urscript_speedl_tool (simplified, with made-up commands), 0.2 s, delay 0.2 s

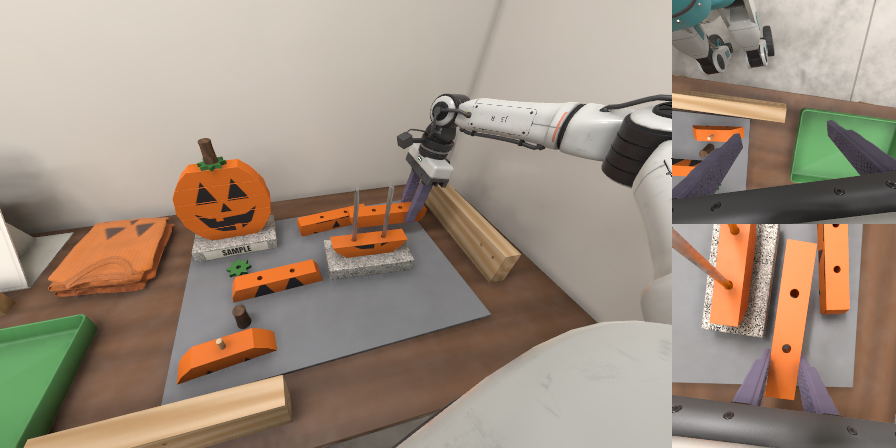R 187 420 535, -17 99 -3, -16 0 99, 37. L -365 235 40, 0 100 0, -87 0 -50, 128. Base. Head -30 41. Camera 495, 0 65 76, 100 0 0

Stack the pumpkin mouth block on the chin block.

right: speedl(in_tool([0.006, -0.098, -0.207, -0.14, 0.03, 0.71]), a=5)
right: rq_move(254)
left: speedl(in_tool([0.000, 0.000, 0.000, 0.00, 0.00, 0.00]), a=5)
left: rq_move(0)
set_base([0.000, 0.000, 0.00])
set_head([0.00, 0.00])
